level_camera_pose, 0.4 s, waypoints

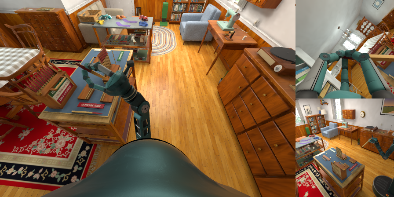R -211 234 309, -86 -34 37, -29 94 19, 6, tips 0 -7 152, 6 4 152, -17 10 153. Base. Camera 1584, 0 80 59, 100 0 0
R447559327414466537471594519006t500500500i500500500m500500500 B500500500

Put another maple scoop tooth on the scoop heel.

R447559328414466537471594519000t500507497i490494494m513492494 B570500492
